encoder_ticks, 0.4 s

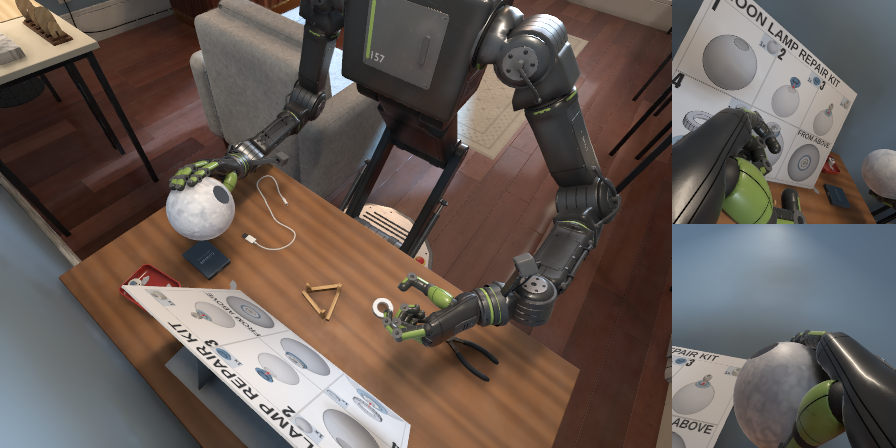R joints -1 11 -9 100 -20 22 51, 526 -127 173, 83 53 -18, 29 -12 95, 96, tips -5 -6 121, 23 123 115, 3 123 122, -14 119 117, -29 108 99. L joints 0 47 -2 99 117 -41 11, 474 242 170, 10 -97 -21, -100 -10 -1, 25, tips 16 -19 106, 16 -74 108, 6 -44 74, -10 -40 66, -22 -39 60. Torso joints 406. Base. Camera 737 298 699, -50 -33 -80, -60 80 5
2032,2177,1951,3185,1822,2296,2626,96,-5,-6,121,23,123,115,3,123,122,-14,119,117,-29,108,99,2044,2580,2029,3178,3376,1579,2170,25,16,-19,106,16,-74,108,6,-44,74,-10,-40,66,-22,-39,60,406,0,0,2048

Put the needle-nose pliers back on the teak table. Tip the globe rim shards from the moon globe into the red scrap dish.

2005,2193,1861,3265,1874,2150,2716,96,-5,13,124,22,119,117,3,116,125,-13,113,120,-29,109,99,2044,2581,2029,3179,3376,1579,2170,25,16,-19,106,16,-75,108,6,-44,74,-10,-40,65,-21,-39,60,406,0,0,2048
